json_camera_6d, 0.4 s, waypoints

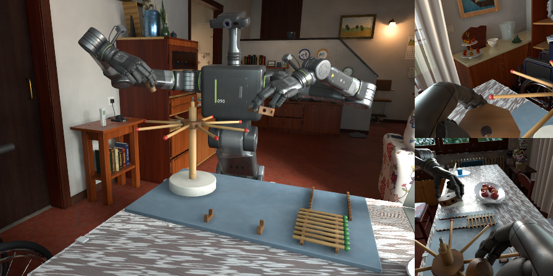R -201 -191 1015, 51 65 56, 67 11 -74, 29, tips 15 25 125, 24 70 125, 6 69 125, -10 43 56, -22 42 51. L 180 -98 974, -53 76 37, 63 6 78, 75, tips 15 -4 125, 24 -96 127, 6 -93 125, -10 -43 56, -22 -42 51. Base. Camera 476, 1 -97 -24
{"right": {"position": [-0.201, -0.191, 1.015], "rotation": [0.544, -0.749, 0.379, 0.666, 0.110, -0.738], "gripper": 0.029, "thumb": [0.015, 0.025, 0.125], "index": [0.024, 0.070, 0.125], "middle": [0.006, 0.069, 0.125], "ring": [-0.010, 0.043, 0.056], "little": [-0.022, 0.042, 0.051]}, "left": {"position": [0.180, -0.098, 0.974], "rotation": [-0.568, -0.643, 0.513, 0.628, 0.065, 0.776], "gripper": 0.075, "thumb": [0.015, -0.004, 0.125], "index": [0.024, -0.096, 0.127], "middle": [0.006, -0.093, 0.125], "ring": [-0.010, -0.043, 0.056], "little": [-0.022, -0.042, 0.051]}, "base": [0.000, 0.000, 0.000]}

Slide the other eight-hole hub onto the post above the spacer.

{"right": {"position": [-0.202, -0.190, 1.015], "rotation": [0.544, -0.748, 0.379, 0.665, 0.110, -0.738], "gripper": 0.015, "thumb": [0.016, 0.037, 0.122], "index": [0.023, 0.064, 0.124], "middle": [0.006, 0.063, 0.123], "ring": [-0.010, 0.043, 0.056], "little": [-0.022, 0.042, 0.051]}, "left": {"position": [0.054, -0.179, 0.998], "rotation": [-0.541, -0.640, 0.546, 0.705, 0.008, 0.709], "gripper": 0.060, "thumb": [0.014, -0.016, 0.125], "index": [0.024, -0.095, 0.127], "middle": [0.006, -0.081, 0.124], "ring": [-0.011, -0.043, 0.055], "little": [-0.021, -0.042, 0.051]}, "base": [0.000, 0.000, 0.000]}
